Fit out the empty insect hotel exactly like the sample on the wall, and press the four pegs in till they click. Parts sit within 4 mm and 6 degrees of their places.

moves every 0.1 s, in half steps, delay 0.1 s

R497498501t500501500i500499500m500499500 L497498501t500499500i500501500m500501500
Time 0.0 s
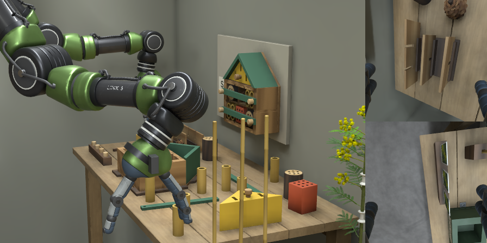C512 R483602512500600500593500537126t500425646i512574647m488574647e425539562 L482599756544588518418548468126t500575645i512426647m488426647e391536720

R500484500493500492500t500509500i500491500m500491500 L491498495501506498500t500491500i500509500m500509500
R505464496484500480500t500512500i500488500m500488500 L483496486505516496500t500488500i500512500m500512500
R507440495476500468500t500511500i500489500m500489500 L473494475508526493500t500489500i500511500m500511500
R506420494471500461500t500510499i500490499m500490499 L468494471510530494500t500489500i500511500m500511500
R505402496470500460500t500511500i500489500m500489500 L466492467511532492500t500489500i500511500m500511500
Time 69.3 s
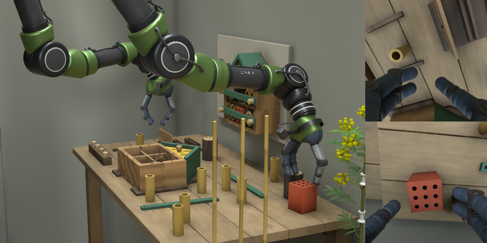C512 R575613613499600501446498584069t500457645i512543647m488542646e490535591 L477606740491600500600509496024t500521646i512480647m488480646e402546680

L515520591500452500500
L515526588500452500500
L512536576503456499500
L510544560503464499500
L504536537503478499500
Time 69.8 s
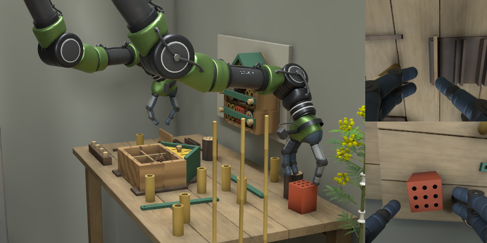C512 R575613613499600501446498584069t500457645i512543647m488542646e490535591 L481610758491600497595509529024t500521646i512480647m488480646e410541691

hold
L498506503501496498500
hold
hold
hold
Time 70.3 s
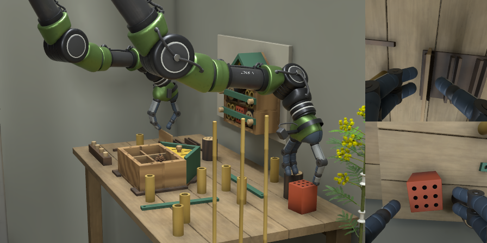C512 R575613613499600501446498584069t500457645i512543647m488542646e489535591 L481615763492600497592509538024t500521646i512480647m488480646e413539695

L499518497t500495500i500505500m500505500
L500534496
L500534496t500495500i500505500
L497520496t500495500i500505500m500505500
Lt500495500i500505500m500505500
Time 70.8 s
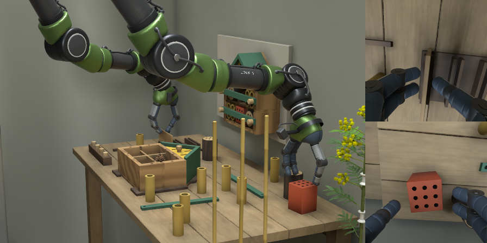C512 R575613613499600501446498584069t500457645i512543647m488542646e490535591 L481619762492600497592509539015t500516646i512484647m488484646e413538696

Lt500495500i500505500m500505500
Lt500494500i500505500m500505500
L498498499t500495500i500505500m500505500
Lt500499500i500503500m500505500
Lt500489494i500509496m500509496
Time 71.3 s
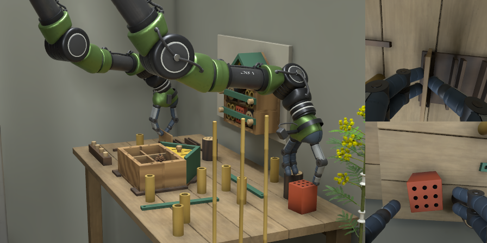C512 R575613613499600501446498584069t500457645i512543647m488542646e489535591 L481620762492600497592508538004t500510646i512490647m488490647e413538696

Lt500477486i500517491m500517491
L498498499t500469479i500524486m500523486
L498486499t500471481
L498472499m500523487
L498458499i500524487
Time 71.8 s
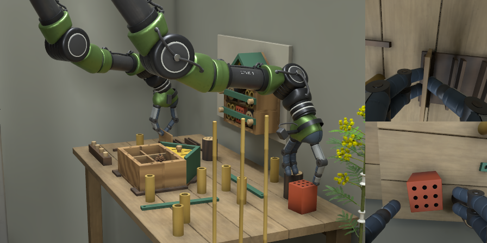C512 R575613613499600501446498584069t500457645i512543647m488542646e490535591 L481620762492600497592508538000t500508644i512491646m488491646e413538696

L498446495500502500500
L500434472500512500500
L502426448499526502500
L499430424499538502500
L500438410499544502500
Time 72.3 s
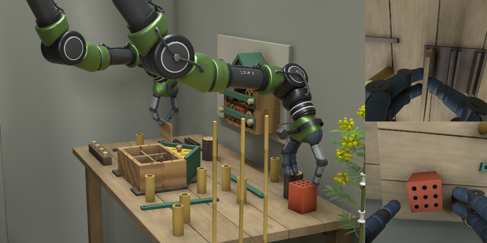C512 R575613613499600501446498584069t500457645i512543647m488542646e490535591 L481609759492600497594508533000t500508644i512491646m488491646e411541692

L499452401499548502500
L500462399497548501500
L501470397497548501500
L501474397497548501500
L501478397499550502500
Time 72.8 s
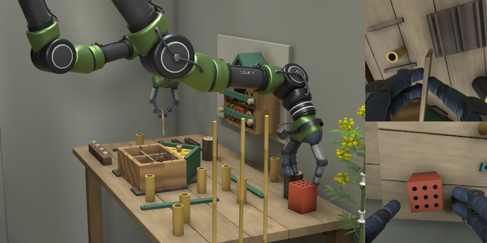C512 R575613612499600501446498584069t500457645i512543647m488542646e490535591 L482599741491600500600509502000t500508644i512491646m488491646e405545682

L499482396499550502500
L499486396499548502500
L499488396497548501500
L499492396497548501500
L499492396497548501500
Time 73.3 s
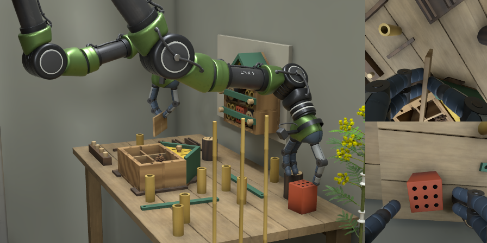C512 R575613612499600501446498584069t500457645i512543647m488542646e490535591 L482596720490599503594510469000t500508644i512491646m488491646e400548674

L499496396499548502500t500473483m500524487
L499498396499548502500
L499500396499548502500
L499502396498548499500
L500504399498548499500
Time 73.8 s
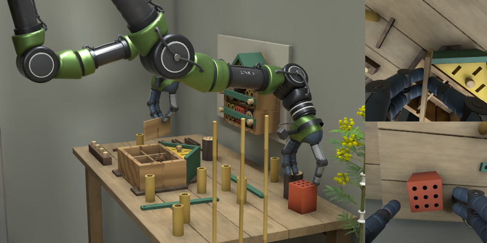C512 R575613612499600501446498584069t500457645i512543647m488542646e490535591 L483595699491599506578511439000t500508644i512491646m488491646e397549668

L498508398497548501500
L499510401499548502500
L499512403499548502500
L500520415500542500500
L498524430500536500500
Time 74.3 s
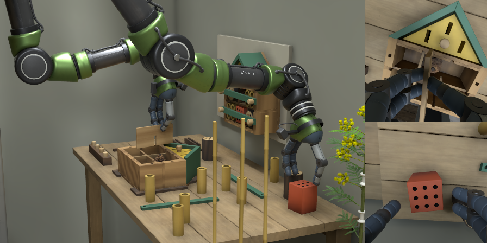C512 R575613612499600501446498584069t500457645i512543647m488542646e490535591 L484597679493599509553511416000t500508644i512491646m488491646e395550665

L498520455498524499500
L497510477
hold
hold
hold
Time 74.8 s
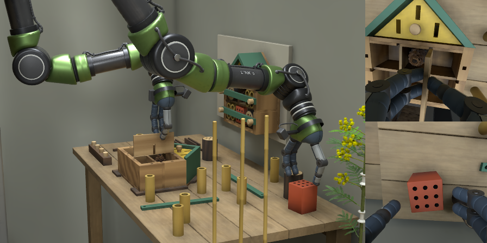C512 R575613612499600501446498584069t500457645i512543647m488542646e490535591 L484600669495599510539511408000t500508644i512491646m488491646e395550664

hold
hold
L498500499503500499500t500473484i500525486m500524486
L497500501506500494500
L497502501507500492500
L496504500
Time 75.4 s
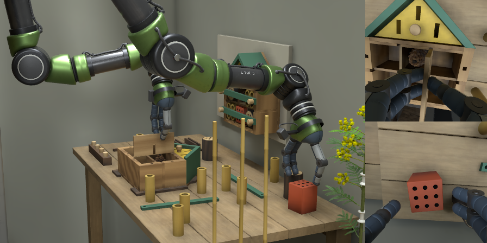C512 R575613612499600501446498584069t500457645i512543647m488542646e490535591 L484601669496599511539512409000t500508644i512492646m488492646e395550663

L498504499
L498506499
L498506499501500498500
L496504500
L494502499
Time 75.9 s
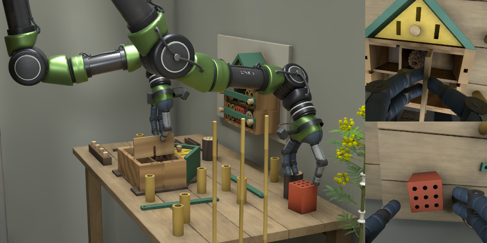C512 R575613612499600501446498584069t500457645i512543647m488542646e490535591 L484602669498599513539512409000t500508644i512492646m488492646e393550663

L494502499500500500500
L497502498499500502500
L498504499500500504500
L502506501499500506500
L503510502498500508500
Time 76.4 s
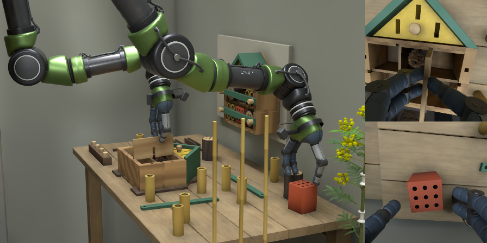C512 R575613612499600501446498584069t500457645i512543647m488542646e490535591 L483603669497599513539513409000t500508644i512492646m488492646e393550663

L503512502496500507500
L501512503
L497514501
L497514501
L496514500
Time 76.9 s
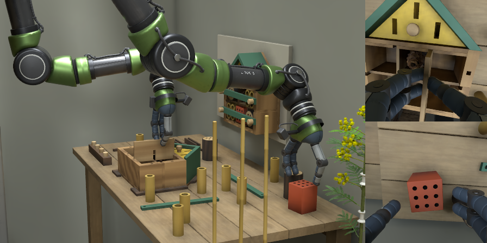C512 R575613612499600501446498584069t500457645i512543647m488542646e490535591 L484605670493599511538513409000t500508644i512492646m488492646e396549664

L497514501
L497512501
L497512501
L497512501
L497514501
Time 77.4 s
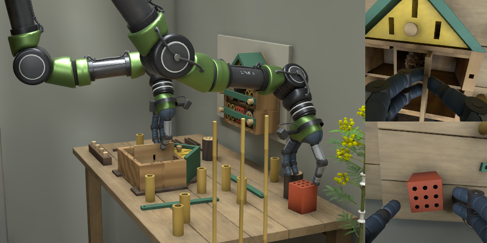C512 R575613612499600501446498584069t500457645i512543647m488542646e490535591 L484608670494599511538513409000t500508644i512492646m488492646e395549664

L497514501
L498514499
L498512499t500474485i500525485m500525486
L498512499
L497512501
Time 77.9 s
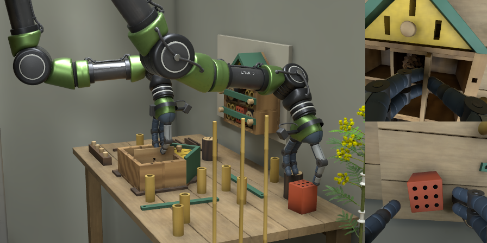C512 R575613612499600501446498584069t500457645i512543647m488542646e490535591 L484611670494599511538513409000t500508644i512492646m488492646e396549664

L497512501
L498510499
L498506499
L498506499
hold
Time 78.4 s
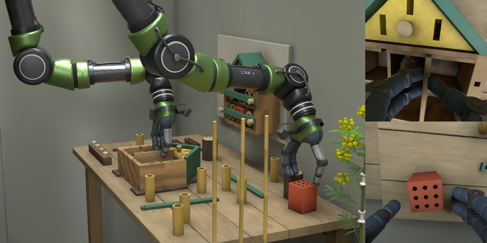C512 R575613612499600501446498584069t500457645i512543647m488542646e490535591 L484613670493599511538513409000t500508644i512492646m488492646e396549664

L496504500
hold
hold
L498500499
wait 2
L498508499
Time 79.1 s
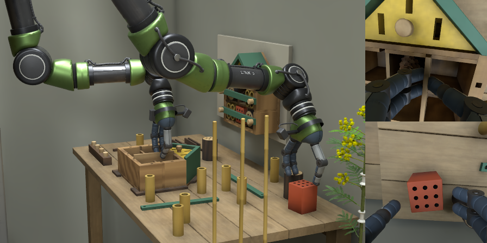C512 R575613612499600501446498584069t500457645i512543647m488542646e490535591 L484614670494599511538513409000t500508644i512492646m488492646e396549664

L497518501
L498524499
L498522499
L498514499
hold
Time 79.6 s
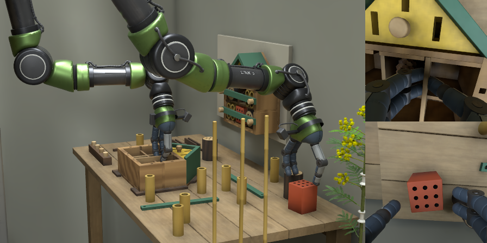C512 R575613612499600501446498584069t500457645i512543647m488542646e490535591 L484618670493599511538513409000t500508644i512492646m488492646e396549664

hold
hold
R496520500t500504500i500496500m500496500 Lt500480490i500519490m500519490
R494538499t500505500i500495500m500495500 Lt500493497i500507497m500507497
R494538499t500505500m500495500 L498498499t500501500i500499500m500499500
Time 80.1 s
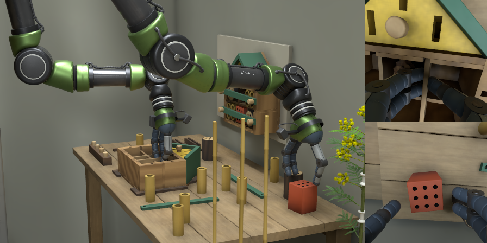C512 R575613612499600501446498584068t500457646i512542647m488542646e490535591 L484618670494599511538513409000t500508644i512492646m488492646e396549664

Rt500505500i500495500m500495500 Lt500502500i500498500m500498500
Rt500505500i500495500m500495500 Lt500503500i500497500m500497500
Rt500505500i500495500m500495500 Lt500504500i500497500m500497500
Rt500505500i500495500m500495500 L497496501t500513500i500487500m500488500
R498498499t500505500i500495500m500495500 L497494501t500518500i500483500m500483500
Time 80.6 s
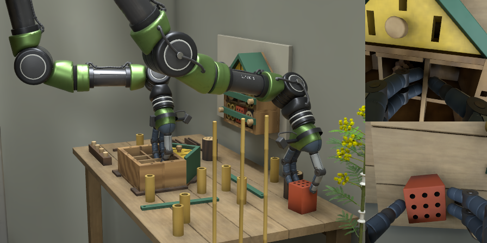C512 R574618612499600501446498584053t500465646i512535647m488535646e491534592 L484618669494599511538513409007t500512645i512488646m488488646e396549664

Rt500505500i500495500m500495500 L497482501
Rt500501500i500499500m500499500 L496468503500504500500t500509500i500490500
Rt500507498i500495499m500496499 L491460516499516497500i500494500
Rt500513497i500490498m500491499 L485460531501530494500i500498500
Rt500516495i500487497m500488497 L479468541502540488500
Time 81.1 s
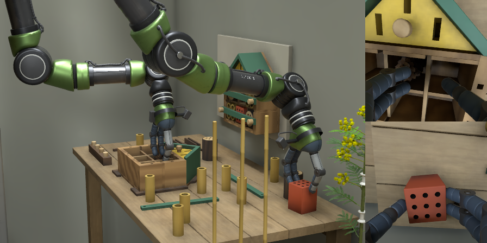C512 R574618612499600501446498584048t500467646i512533647m488532647e491534592 L484614670494599511536512408041t500530645i512471646m488472646e396549664

Rt500515496 L475474544505542480500
Rt500515496i500487497m500487497 L474480543507542476500
L475482544508542473500
L475486544512542475500
R496494500 L475488545514542476500
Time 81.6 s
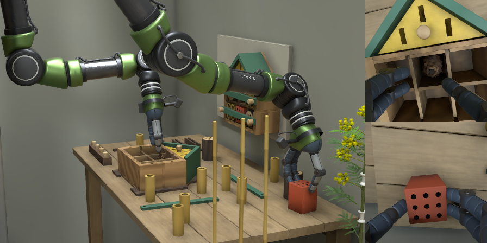C512 R574618612499600501446498584046t500469645i512532647m488532646e491534591 L480609679511598514511512401042t500530645i512470646m488471646e389550663

R492480502500498500500 L476490546517542478500
R484460507500494500500 L475490548518542480500
R463436521500484500500 L474490550520542484500
R436418535500476500500 L472492551522544489500
R410414550500466500500 L473492552525544493500
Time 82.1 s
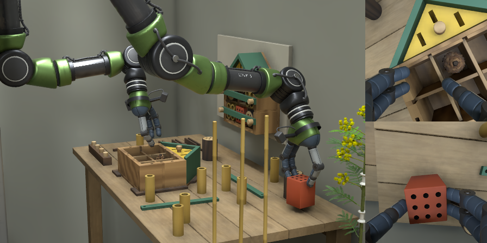C512 R573614613499600501444498583046t500469645i512532647m488532646e487536590 L476607688531594518484524404042t500530645i512470646m488471646e382550661

R394418558500460500500 L472494553525544496500
R383430565500456500500 L472494553526542499500
R384442563502456501500 L476496551526540499500
R412462547501468503500 L482496536521528500500
L491496520512516500500
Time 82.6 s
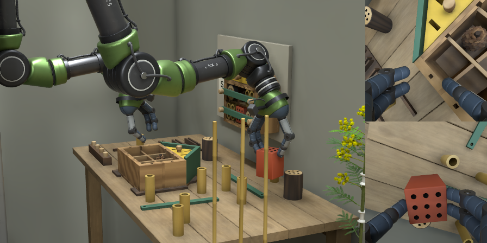C512 R552598625499600501424499565046t500469645i512532647m488532646e468545586 L471606699540589523458540419042t500530645i512470646m488471646e380550660

R482492508 L496498507
R495498502500498500500
hold
R498498499
hold
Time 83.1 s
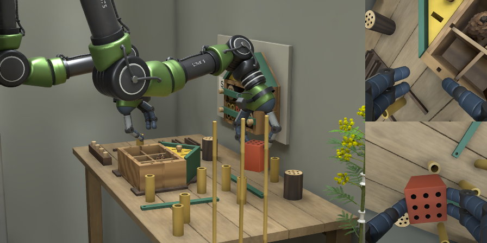C512 R546596628498600501419498559046t500469645i512532647m488532646e464546585 L470606702542588524452544424042t500530645i512470646m488471646e379550659

R476492510500492500500 L492498507503508502500
R438482532500478500500 L485496523511520504500
R401474554502464501500 L480494539519532506500
R379470568502456501500 L476494551525538509500
R370474572500452500500 L475496553526540510500
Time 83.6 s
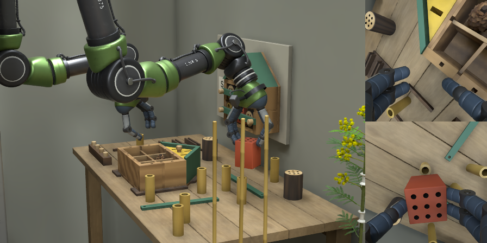C512 R539594632498600501414498551046t500469645i512532647m488532646e460548584 L468605705542587525445546430042t500530645i512470646m488471646e379550659

R368478572500452500500 L474496554526540515500
R367484574500452500500 L475498553525542516500
R367488574501452503500 L477498553524542518500
R367492574501450503500 L477498553524540518500
R367496574501450503500 L477498553523540520500
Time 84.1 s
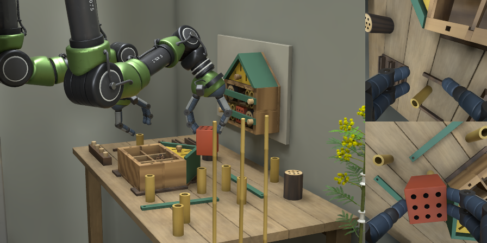C512 R513590647499600500402499520046t500469645i512532647m488532646e450550579 L463605716542587527424550458042t500530645i512470646m488471646e381550660

R367502574502450501500 L477496553522540522500
R368506572502450501500 L475496553520540525500
R368514572502450501500 L475498553518540526500
R370524572501450503500 L478498552515540527500
R383532565501454503500 L478498552512540527500
